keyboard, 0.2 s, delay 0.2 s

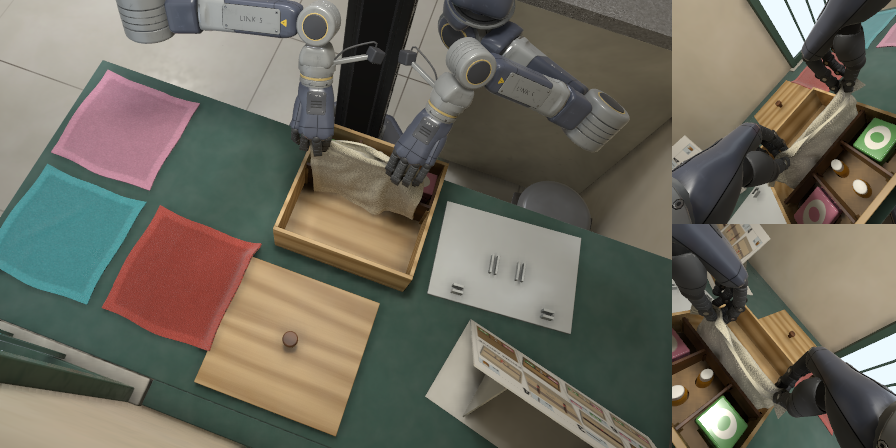R 31 923 522, 0 100 0, -3 0 -100, 0, tips 16 39 125, 22 52 126, 7 52 126, -13 47 121, -27 49 110. L 193 924 485, 0 100 0, 59 0 81, 4, tips 17 -57 121, 22 -75 125, 4 -75 125, -13 -71 122, -28 -73 110. Base. Camera 1130, 6 93 36, 100 -7 0

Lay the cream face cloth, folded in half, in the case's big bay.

R> a4 f8 s14 L> a4 f8 s14 x4
